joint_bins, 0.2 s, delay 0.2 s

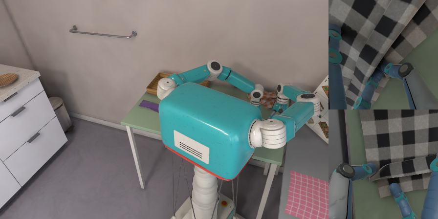R joints 83 29 -92 58 104 -84 -19, 519 -174 27, -25 -8 -96, 45 87 -19, 33, tips 0 -23 123, 95 0 110, 0 23 123, -94 0 111. L joints 96 7 -105 62 108 -62 -13, 468 -40 13, -1 0 -100, -15 99 0, 0, tips 0 5 123, 78 0 121, 0 -8 123, -76 0 122. Torso joints 426. Base. Camera -735 -468 1095, 55 55 -62, 65 -75 -9

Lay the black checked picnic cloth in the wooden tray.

129 132 129 135 126 133 130 67 128 128 128 128 128 128 128 128 128 128 128 128 128 128 128 128 128 128 128 0 128 128 128 128 128 128 128 128 128 128 128 128 128 128 128 128
